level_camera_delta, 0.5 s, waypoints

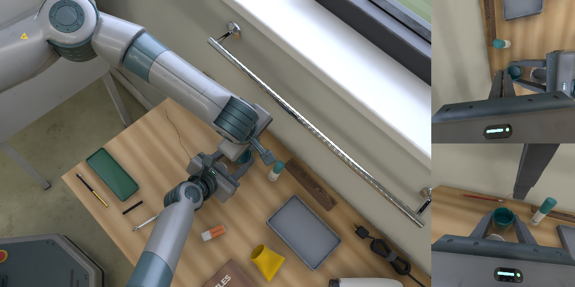R 117 912 384, 57 50 65, 75 0 -66, 59. L 142 830 378, 28 93 23, -63 36 -68, 4. Camera 944, 5 91 42, 100 -5 0

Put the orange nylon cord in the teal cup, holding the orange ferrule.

R500500500501500501496 L512533471499500501496
